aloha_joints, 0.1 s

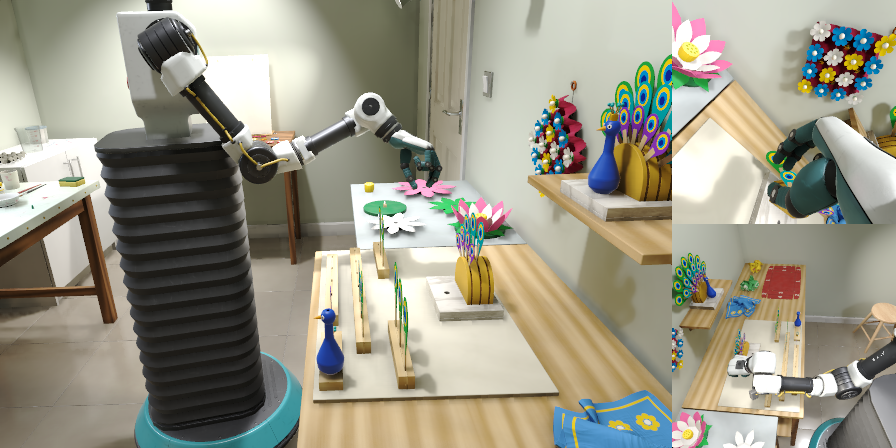R joints 27 -1 86 -26 -73 7, 581 -304 995, 4 -32 -95, 97 -23 11, 21, tips 15 29 124, 24 64 125, 7 65 125, -10 40 66, -22 39 59. Torso joints 445. Base. Camera 128 -1397 1332, 19 92 -35, 97 -22 -4
[0.475, -0.022, 1.508, -0.447, -1.282, 0.120, 0.21, 0.015, 0.029, 0.124, 0.024, 0.064, 0.125, 0.007, 0.065, 0.125, -0.010, 0.040, 0.066, -0.022, 0.039, 0.059, 0.445, 0.000, 0.000, 0.000]

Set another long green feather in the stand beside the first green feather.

[0.324, 0.040, 1.823, -0.269, -1.436, 0.115, 0.22, 0.015, 0.029, 0.124, 0.025, 0.065, 0.126, 0.007, 0.065, 0.125, -0.010, 0.040, 0.065, -0.021, 0.039, 0.059, 0.445, 0.000, 0.000, 0.000]
